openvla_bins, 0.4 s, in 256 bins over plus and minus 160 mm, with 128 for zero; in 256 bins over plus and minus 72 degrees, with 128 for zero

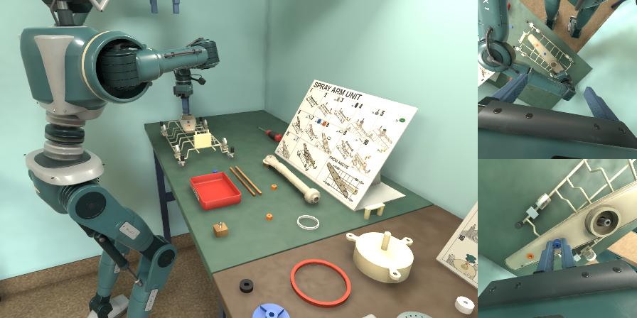R -230 -205 1339, 2 95 31, -9 31 -95, 14. L -255 -516 1053, -2 90 43, -76 -29 59, 110. Base. Camera 466, 0 -91 -42

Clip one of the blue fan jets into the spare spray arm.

128 130 128 127 128 128 0 128 128 128 128 128 128 255 128 128 128
